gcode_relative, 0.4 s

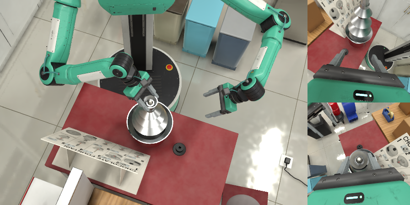R 552 36 362, 38 49 -78, 80 -60 1, 57. L 552 273 298, -2 -72 -70, -100 2 0, 85. Camera 1126 -10 1683, -40 4 -92, 6 100 2

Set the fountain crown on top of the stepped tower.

T1 G91 G1 X0.6 Y-0.6 Z0.0 A0.0 B0.0 C0.0 S80.4
